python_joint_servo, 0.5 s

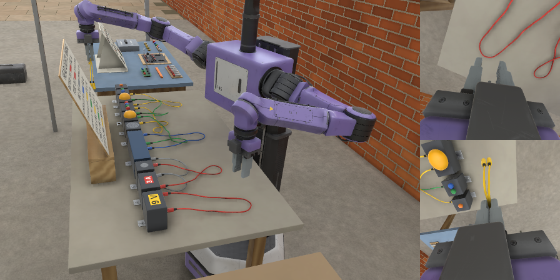R joints 143 73 46 63 -35 -129 -38, 458 -626 1062, 0 0 -100, 94 -35 0, 6. L joints 129 94 59 131 -46 -120 80, 364 359 947, 0 0 -100, 3 -100 0, 30. Torso joints 704. Base. Camera 1042 1059 1569, -54 -69 -47, -80 59 5
right.servo_j([2.500, 1.271, 0.794, 1.102, -0.604, -2.251, -0.661])
right.gripper.move(0.006)
left.servo_j([2.247, 1.643, 1.028, 2.280, -0.799, -2.102, 1.397])
left.gripper.move(0.030)
torso.move(0.704)
base.move(0.000, 0.000, 0.000)

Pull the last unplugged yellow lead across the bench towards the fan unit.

right.servo_j([2.521, 1.290, 0.794, 1.119, -0.607, -2.267, -0.649])
right.gripper.move(0.000)
left.servo_j([2.251, 1.657, 1.036, 2.297, -0.791, -2.118, 1.411])
base.move(-0.012, 0.000, -0.024)
